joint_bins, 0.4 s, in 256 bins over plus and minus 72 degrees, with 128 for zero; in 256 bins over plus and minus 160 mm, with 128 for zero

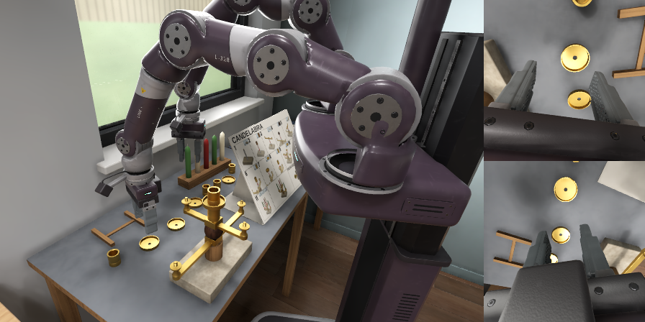R joints -3 32 35 87 1 26 88, 454 -167 190, 0 0 -100, -100 -9 0, 40. L joints -17 72 -2 81 -1 29 -119, 513 53 105, -1 1 -100, 70 -72 -1, 68. Torso joints 816. Base. Camera 216 614 582, 8 -89 -44, -99 -12 5

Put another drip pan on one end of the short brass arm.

133 133 127 123 128 129 123 108 125 142 127 113 129 129 126 185 128 128 128 128
